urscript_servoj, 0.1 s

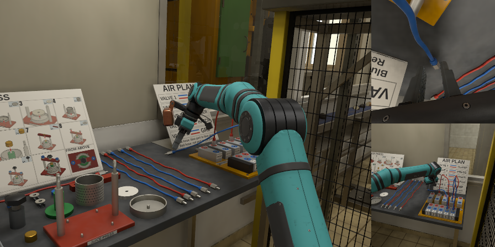R joints 38 33 62 24 79 -80, 856 -509 44, 32 25 -91, -62 78 0, 25. Base. Camera 99 385 402, 61 -76 -22, -78 -63 4
servoj([0.6632, 0.5807, 1.0865, 0.4142, 1.3803, -1.3936])
rq_move(198)
set_base([0.000, 0.000, 0.0000])

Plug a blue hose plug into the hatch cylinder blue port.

servoj([0.6626, 0.5673, 1.1408, 0.4297, 1.3129, -1.3484])
set_base([0.000, 0.000, -0.0001])
